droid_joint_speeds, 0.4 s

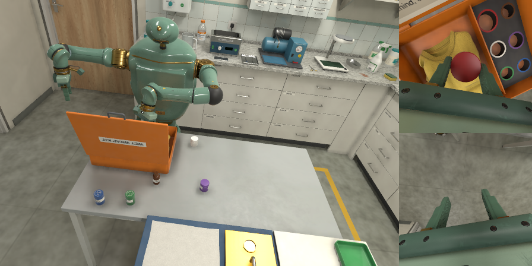R joints 133 89 -102 120 -130 136 -128, 364 -430 246, 1 0 -100, 94 33 1, 59. L joints 103 15 -93 106 104 -89 -99, 471 -41 155, 24 -22 -94, -62 -78 2, 51. Torso joints 270. Base. Camera 1436 227 941, -79 2 -62, -6 99 11

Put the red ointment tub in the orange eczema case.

[0.00, 0.00, 0.00, 0.00, 0.00, 0.00, 0.00, 0.46, -0.18, -0.52, 0.04, -0.70, -0.09, 0.07, -0.45, 0.62, 0.000, 0.000, 0.000, 0.000]
